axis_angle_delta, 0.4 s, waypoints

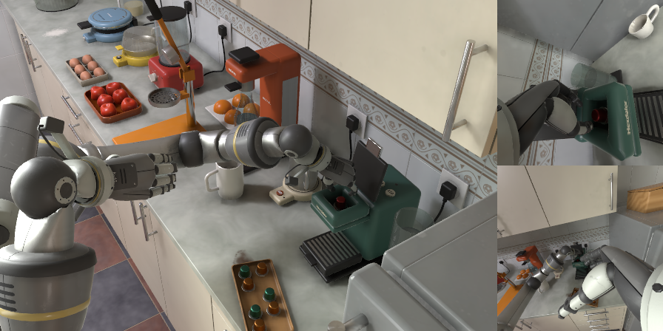R 399 -24 589, -32 72 -61, 92 40 -1, 81, tips 13 -10 103, 18 89 104, 3 90 105, -11 90 102, -24 88 86. L 703 387 242, 9 41 -91, -99 16 -3, 19, tips 12 -18 105, 13 -62 105, 5 -37 54, -9 -35 48, -18 -35 44. Camera 716 -613 1101, -18 76 -62, 97 22 -1

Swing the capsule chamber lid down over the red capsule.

right position: 0.0 0.0 0.0
left position: 0.8 1.2 7.0; rotation: 0.04 -0.82 0.57 13.3; gripper: 3.1; thumb: 0.0 0.9 0.0; index: 0.0 -0.6 0.0; middle: 0.0 0.0 0.7; ring: 0.0 0.0 0.6; little: 0.1 0.2 0.5
